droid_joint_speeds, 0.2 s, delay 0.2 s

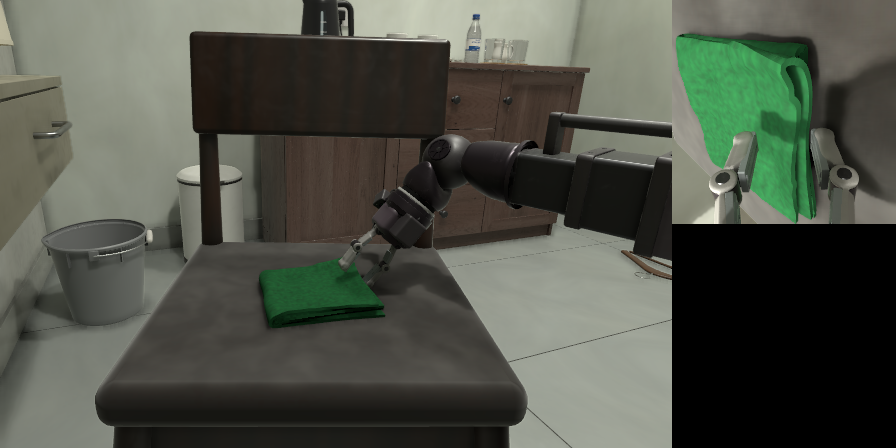R joints -17 49 49 35 -71 24, 631 290 490, 15 61 -78, -17 -76 -63, 34. Torso joints 142. Camera 135 590 755, 84 -44 -32, -46 -89 3

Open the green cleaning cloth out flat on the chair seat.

[0.01, 0.002, 0.002, 0.02, -0.02, 0.01, 1.00, 0.000]
